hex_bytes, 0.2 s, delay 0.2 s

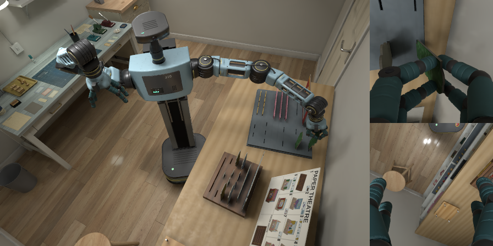R -382 592 601, 0 100 0, 100 0 8, 112, tips 19 -66 131, 19 66 131, -19 66 131, -19 -66 131. L 551 1007 626, 28 96 -9, 91 -30 -30, 0, tips 19 14 131, 19 0 126, -19 1 125, -19 15 132. Base. Camera 1162, -10 79 60, 99 13 0

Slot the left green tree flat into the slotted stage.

8008008008008008000008008008008008008008008008008008008007287BE7B8800800800FFF800800800800800800800800800800800800800800800
